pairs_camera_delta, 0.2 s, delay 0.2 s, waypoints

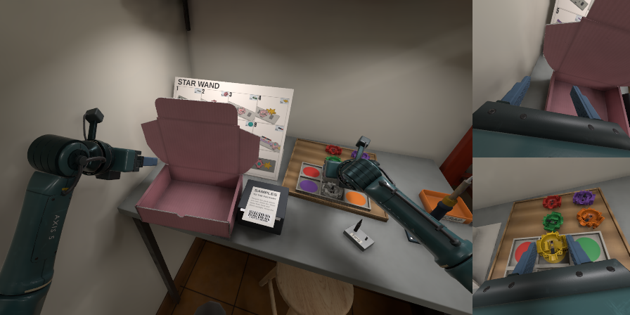R 323 37 685, 19 -1 98, 97 15 -19, 57. L -257 5 551, 13 4 99, 98 11 -14, 80. Base. Head -6 38. Camera 1327, 0 -79 -62

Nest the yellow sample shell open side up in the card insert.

R: position x=+0 y=+13 z=+9 grip=-10 | L: position x=+0 y=+0 z=-1 | base forward=-1 left=+0 turn_left=+0.0
